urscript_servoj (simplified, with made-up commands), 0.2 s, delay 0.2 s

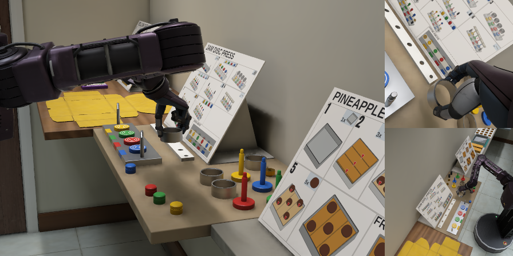R joints 110 53 -117 126 55 -72 92, 481 -176 97, 0 0 -100, 98 -19 0, 49, tips 13 8 105, 20 69 105, 6 70 105, -8 33 49, -18 33 44. Torso joints 574. Base. Camera -443 -1050 463, 73 63 -27, 66 -75 1
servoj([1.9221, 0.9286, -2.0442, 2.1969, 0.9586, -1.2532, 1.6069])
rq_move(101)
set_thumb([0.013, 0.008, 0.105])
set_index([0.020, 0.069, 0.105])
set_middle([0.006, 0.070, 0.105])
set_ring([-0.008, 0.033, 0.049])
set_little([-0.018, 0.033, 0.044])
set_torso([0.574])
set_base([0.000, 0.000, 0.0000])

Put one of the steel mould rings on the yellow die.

servoj([1.9806, 0.5160, -2.0772, 1.9826, 1.1123, -1.2383, 1.7983])
rq_move(147)
set_thumb([0.014, 0.032, 0.101])
set_index([0.019, 0.058, 0.104])
set_middle([0.005, 0.057, 0.102])
set_ring([-0.008, 0.034, 0.048])
set_little([-0.017, 0.033, 0.044])
set_base([0.000, 0.000, -0.0001])
